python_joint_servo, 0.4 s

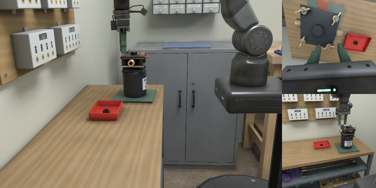R joints -10 33 80 0 66 -2, 571 21 212, 0 0 -100, -21 98 0, 44. Torso joints 459. Camera 439 1136 370, 6 -95 -30, -100 -5 -3
arm.servo_j([-0.168, 0.582, 1.398, 0.000, 1.156, -0.040])
arm.gripper.move(0.044)
torso.move(0.459)

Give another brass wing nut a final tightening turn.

arm.servo_j([-0.175, 0.553, 1.430, 0.001, 1.156, -0.214])
